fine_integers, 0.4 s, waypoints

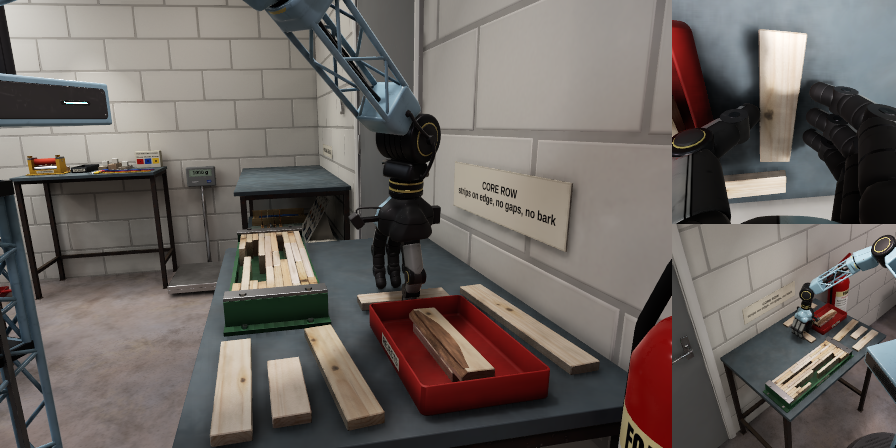R 753 264 33, -4 10 -99, -43 89 11, 52, tips 0 -40 176, 30 36 178, 0 36 178, -30 36 178. Camera 855 -523 336, -27 94 -22, 96 27 -3
75347,26373,3321,6960,-30373,-1649,5196,0,-3953,17630,3034,3574,17818,0,3573,17812,-3034,3558,17829

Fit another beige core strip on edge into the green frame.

75658,25831,2593,7091,-30361,-1576,5200,0,-3928,17624,3034,3650,17838,0,3611,17819,-3034,3596,17837
